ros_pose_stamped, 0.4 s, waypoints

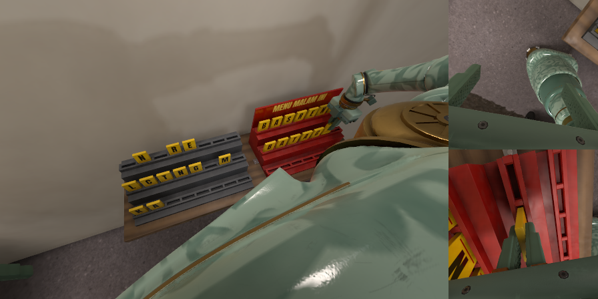R 190 -707 923, 0 0 -100, -94 33 0, 8. L 311 328 1070, 0 0 -100, 0 -100 0, 110. Base. Head -38 56. Camera 93 -44 1457, 44 -34 -83, -61 -79 0
right_pose: {position: {x: 0.1899, y: -0.7074, z: 0.9233}, orientation: {x: 0.578, y: -0.816, z: 0.000, w: 0.001}}
right_gripper: {position: 0.0080}
left_pose: {position: {x: 0.3114, y: 0.3284, z: 1.0696}, orientation: {x: -1.000, y: -0.001, z: -0.002, w: 0.000}}
left_gripper: {position: 0.1100}
base: {forward: 0.0000, left: 0.0000, turn_left: 0.000}
head: {pan: -0.662, tilt: 0.976}

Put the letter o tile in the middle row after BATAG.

right_pose: {position: {x: 0.1907, y: -0.7075, z: 0.9065}, orientation: {x: 0.578, y: -0.816, z: 0.000, w: -0.002}}
right_gripper: {position: 0.0000}
left_pose: {position: {x: 0.3117, y: 0.3285, z: 1.0695}, orientation: {x: -1.000, y: 0.000, z: 0.000, w: 0.000}}
base: {forward: 0.0002, left: -0.0002, turn_left: 0.000}
head: {pan: -0.656, tilt: 0.976}
